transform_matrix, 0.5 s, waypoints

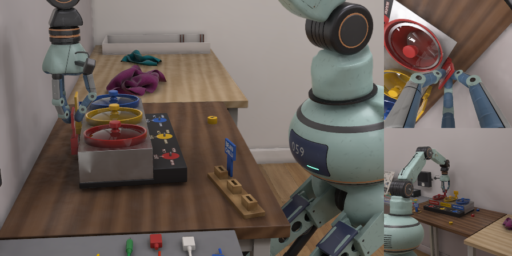R 598 -64 141, 0 2 -100, 96 -27 0, 4, tips 0 -13 147, 6 5 147, -7 5 147. Base. Camera 833 955 456, -43 -85 -32, -89 45 0
matrix: 0.274 0.962 0.003 0.598 0.962 -0.274 0.020 -0.064 0.020 -0.003 -1.000 0.141; gripper: 0.004; thumb: 0.000 -0.013 0.147; index: 0.006 0.005 0.147; middle: -0.007 0.005 0.147
base: 0.000 0.000 0.000

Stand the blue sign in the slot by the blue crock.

matrix: 0.273 0.962 0.003 0.597 0.962 -0.273 0.020 -0.063 0.020 -0.003 -1.000 0.152; gripper: 0.043; thumb: 0.000 -0.030 0.146; index: 0.025 0.015 0.147; middle: -0.025 0.014 0.147
